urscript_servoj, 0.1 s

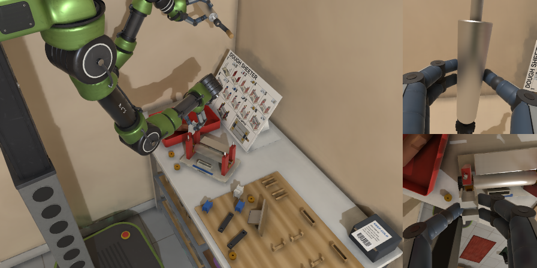R joints -17 14 81 41 -99 88, 503 -13 188, -1 2 -100, 42 -91 -2, 18, tips 0 -18 144, 12 17 146, -12 17 146. L joints -7 19 128 5 -108 -4, 658 123 590, 95 -25 -17, -17 4 -99, 29, tips 0 24 144, 12 -22 146, -12 -22 146. Torso joints 830. Base. Camera -94 -996 1223, 39 61 -69, 84 -55 0
servoj([-0.2987, 0.2442, 1.4181, 0.7205, -1.7256, 1.5310]) # right
rq_move(219) # right
set_thumb([0.000, -0.018, 0.144]) # right
set_index([0.012, 0.017, 0.146]) # right
set_middle([-0.012, 0.017, 0.146]) # right
servoj([-0.1225, 0.3369, 2.2395, 0.0911, -1.8776, -0.0771]) # left
rq_move(197) # left
set_thumb([0.000, 0.024, 0.144]) # left
set_index([0.012, -0.022, 0.146]) # left
set_middle([-0.012, -0.022, 0.146]) # left
set_torso([0.830])
set_base([0.000, 0.000, 0.0000])

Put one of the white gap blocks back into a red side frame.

servoj([-0.3275, 0.2433, 1.3662, 0.6796, -1.6653, 1.5057]) # right
rq_move(248) # right
set_thumb([0.000, -0.006, 0.140]) # right
set_index([0.012, 0.006, 0.143]) # right
set_middle([-0.012, 0.006, 0.142]) # right
servoj([-0.1233, 0.3375, 2.2411, 0.0902, -1.8789, -0.0777]) # left
rq_move(227) # left
set_thumb([0.000, -0.006, 0.131]) # left
set_index([0.012, 0.002, 0.136]) # left
set_middle([-0.012, 0.003, 0.136]) # left
set_base([0.000, 0.000, -0.0002])
